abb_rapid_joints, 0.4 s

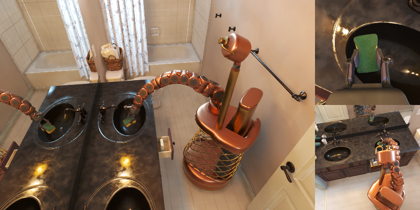R joints -55 19 13 15 14 11 128, 583 534 260, 17 50 -85, 95 -33 -1, 44. Torso joints 589. Camera -331 1222 1445, 48 -56 -67, -77 -64 -2
MoveAbsJ [-54.6,19.5,13.3,15.3,13.5,11.4,128.0], vmax, fine, tool0;
g_MoveTo 44.3;
Set_torso [589.0];

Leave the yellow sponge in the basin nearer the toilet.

MoveAbsJ [-58.4,22.2,19.1,13.4,15.1,11.6,120.3], vmax, fine, tool0;
g_MoveTo 43.1;
Set_torso [586.6];
